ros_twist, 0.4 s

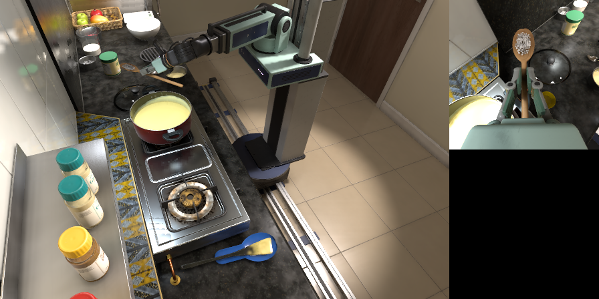R 664 49 289, 65 -55 -53, -67 -74 -6, 9. Base. Camera 774 1197 996, -26 -63 -73, -93 37 1

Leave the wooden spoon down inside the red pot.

twist: {linear: {x: -0.090, y: 0.202, z: -0.018}, angular: {x: 0.03, y: 0.03, z: 0.29}}
gripper: {position: 0.000}
cmd_vel: {linear: {x: 0.000, y: 0.000}, angular: {z: 0.000}}
